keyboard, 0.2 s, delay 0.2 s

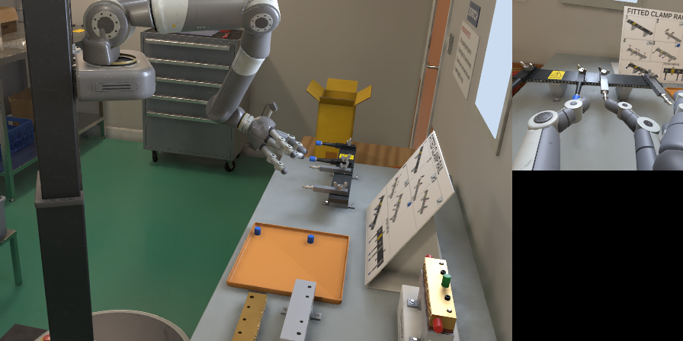R 167 614 1649, 89 37 -25, -25 -4 -97, 25, tips 0 -25 176, 30 124 157, 0 23 178, -30 124 157. Base. Camera 730, 2 38 92, 100 -5 0

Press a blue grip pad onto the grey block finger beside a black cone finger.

> r5 s29 k5 q2 j7
